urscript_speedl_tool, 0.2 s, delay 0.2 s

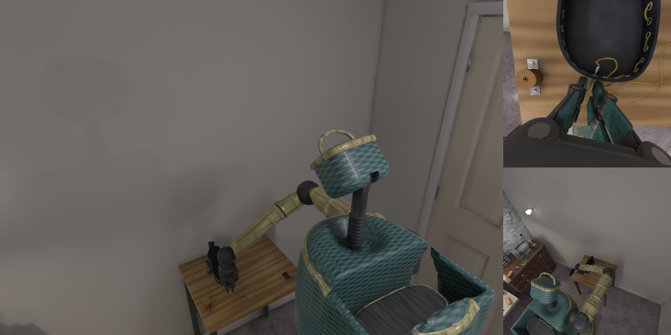R -178 1230 1139, -4 99 15, 97 0 25, 12. Camera 1313, -2 45 89, 100 5 0

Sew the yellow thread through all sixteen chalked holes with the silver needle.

speedl(in_tool([0.000, 0.000, 0.000, 0.00, 0.00, 0.00]), a=5)
rq_move(255)
